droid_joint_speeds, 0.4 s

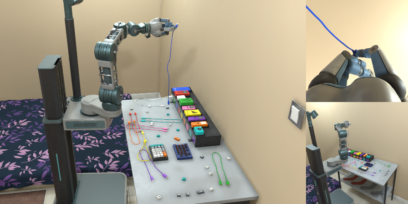R joints 40 -111 -17 101 51 6 -5, 557 164 651, 94 35 -4, 4 1 100, 0, tips 0 21 128, 9 0 153, 0 -19 96, -9 0 153. Torso joints 586. Base. Camera 322 -1707 1115, 6 89 -46, 100 -6 2

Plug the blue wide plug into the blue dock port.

[-0.10, -0.01, 0.07, 0.15, -0.16, -0.14, 0.17, 1.00, 0.000, 0.000, 0.000, 0.000, 0.000, 0.000, 0.000, 0.000, 0.000, 0.000, 0.000, 0.000, 0.000, 0.000, 0.000, 0.000]
